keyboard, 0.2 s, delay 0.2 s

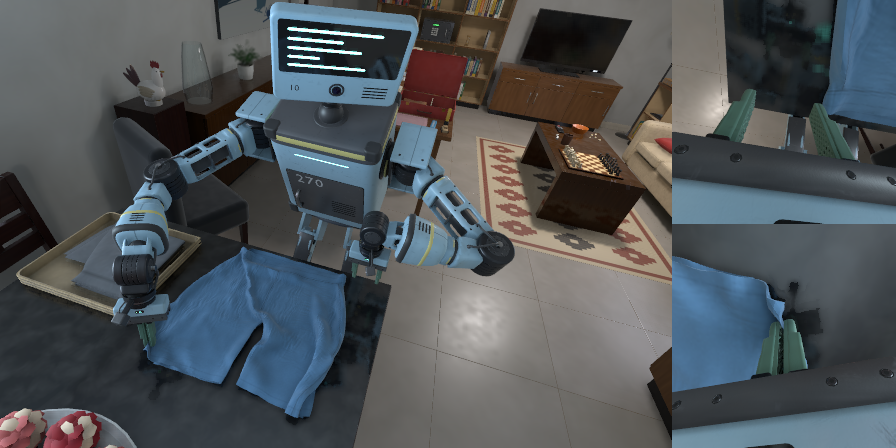R -397 812 524, 6 97 -25, -98 0 -22, 2. L 164 754 747, 5 99 13, -95 0 31, 60. Base. Camera 1610, 6 60 80, 100 -10 0

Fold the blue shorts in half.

R> a2 r15 x2
